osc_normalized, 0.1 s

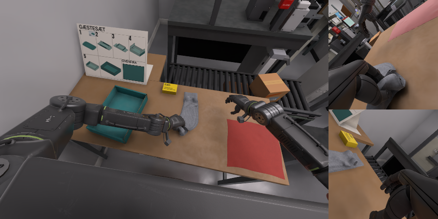R 528 -267 892, 19 7 -98, 91 36 20, 47, tips 13 10 104, 18 69 105, 3 69 106, -11 69 102, -23 71 92. L 407 -26 825, 11 -13 -99, -63 76 -17, 5, tips 14 -31 104, 17 -50 105, 4 -49 105, -11 -44 103, -23 -44 92. Base. Head 8 59. Camera 121 9 1473, 51 8 -86, 14 -99 0

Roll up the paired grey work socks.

[0.000, 0.000, 0.000, 0.000, 0.000, 0.000, -0.16, 0.000, 0.000, 0.000, 0.000, 0.000, 0.000, 0.000, 0.000, 0.000, 0.000, 0.000, 0.000, 0.000, 0.000, 0.000, 0.002, -0.001, 0.008, 0.063, 0.052, 0.002, 1.00, 0.000, -0.010, -0.001, 0.002, 0.008, -0.001, 0.000, 0.000, 0.000, 0.000, 0.000, 0.000, 0.000, 0.000, 0.000, 0.000, 0.000, 0.000, 0.000, 0.000]
